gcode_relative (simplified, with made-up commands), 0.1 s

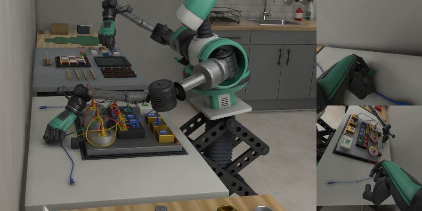R 404 -373 262, -14 -15 -98, 36 92 -19, 11, tips 17 28 106, 17 66 107, 6 44 74, -10 40 66, -21 39 60. L 708 150 -4, 15 -16 -98, -74 -67 0, 8, tips 18 -30 106, 18 -64 108, 6 -43 74, -10 -40 65, -21 -39 59. Base. Camera 763 1915 680, -24 -93 -29, -97 24 4

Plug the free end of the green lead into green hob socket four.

T1 G91 G1 X0.0 Y0.0 Z0.0 A0.0 B0.0 C0.0 S11.5
T2 G91 G1 X1.3 Y0.2 Z0.6 A0.0 B0.0 C1.5 S8.9
